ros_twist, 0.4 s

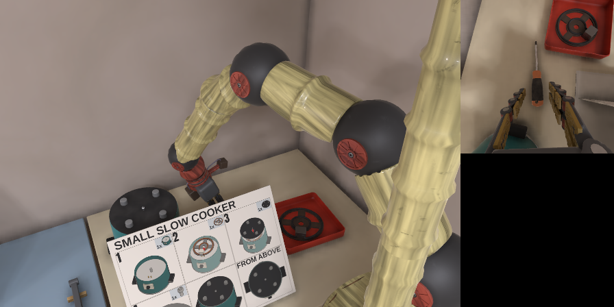R 662 64 73, 4 -34 -94, -99 -10 0, 55. Base. Camera -181 456 976, 71 -37 -59, -48 -87 -4

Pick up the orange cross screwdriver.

twist: {linear: {x: 0.000, y: -0.003, z: -0.009}, angular: {x: 0.00, y: 0.00, z: 0.00}}
gripper: {position: 0.055}
cmd_vel: {linear: {x: 0.000, y: 0.000}, angular: {z: 0.000}}
